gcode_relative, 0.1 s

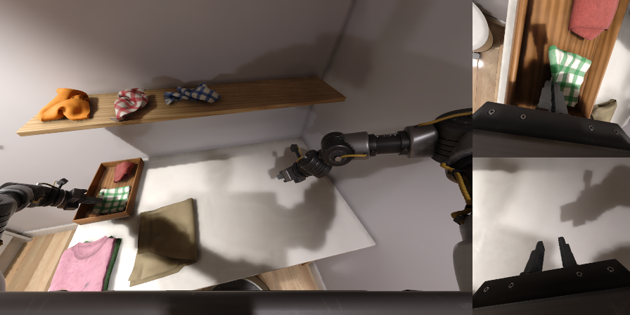R 546 -211 942, 41 24 -88, 48 -87 -1, 29. L 483 665 819, 33 -42 -85, 17 -86 49, 3. Base. Head 0 48. Camera 129 0 1523, 67 0 -74, 0 -100 0

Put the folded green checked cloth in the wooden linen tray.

T2 G91 G1 X-0.5 Y0.2 Z1.0 A0.0 B0.0 C0.0 S26.3
